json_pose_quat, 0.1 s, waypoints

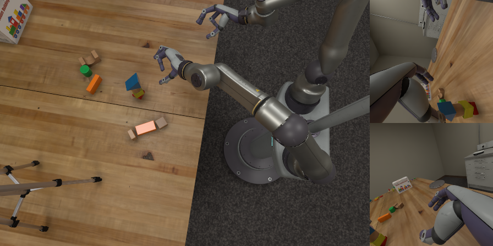R 540 -301 204, 67 47 -58, 59 -81 3, 61, tips 17 12 137, 26 90 138, 6 90 138, -11 30 88. L 689 -80 222, 69 14 -71, -28 95 -9, 85, tips 17 -1 137, 27 -102 138, 5 -102 138, -11 -30 88. Camera 528 331 1056, 4 -24 -97, -99 -14 -1
{"right": {"position": [0.540, -0.301, 0.204], "rotation": [0.131, -0.842, -0.281, -0.442], "gripper": 0.061, "thumb": [0.017, 0.012, 0.137], "index": [0.026, 0.090, 0.138], "middle": [0.006, 0.090, 0.138], "ring": [-0.011, 0.030, 0.088]}, "left": {"position": [0.689, -0.080, 0.222], "rotation": [0.379, -0.149, 0.913, 0.015], "gripper": 0.085, "thumb": [0.017, -0.001, 0.137], "index": [0.027, -0.102, 0.138], "middle": [0.005, -0.102, 0.138], "ring": [-0.011, -0.030, 0.088]}}

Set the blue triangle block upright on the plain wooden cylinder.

{"done": true}
